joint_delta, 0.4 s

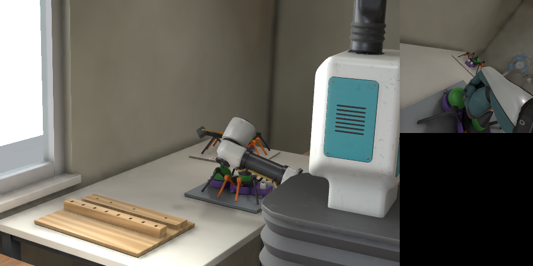R joints 11 19 94 -31 -74 68, 491 -468 81, 25 -27 -93, 40 -85 36, 0, tips 21 44 81, 17 49 125, 6 44 74, -10 41 67, -23 39 60. Torso joints 400. Base. Camera -298 1294 663, 43 -87 -24, -89 -45 3

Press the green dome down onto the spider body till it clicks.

R503499473508510504500t500500500i500498500m500500500r500500500l500500500 B500500500
